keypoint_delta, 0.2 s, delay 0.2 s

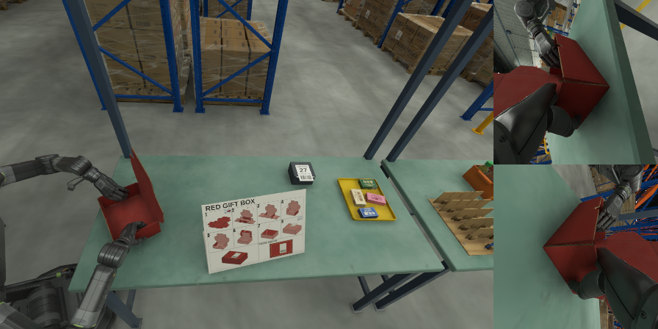R -352 988 505, 48 79 39, -60 -4 80, 3, tips 15 37 124, 21 56 123, 4 56 125, -13 57 121, -27 57 108. L -506 985 705, 51 81 29, -59 8 80, 5, tips 14 -40 121, 18 -60 124, 4 -61 123, -12 -61 121, -28 -63 109. Base. Camera 1014, 7 71 70, 100 -9 0

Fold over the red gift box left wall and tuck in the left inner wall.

R499504499497498508502498501t503537479i500487495m500488494r501495498l501499500 L506496499494506494488508502t502493498i500505499m500502499r500502500l500501500 B500500500
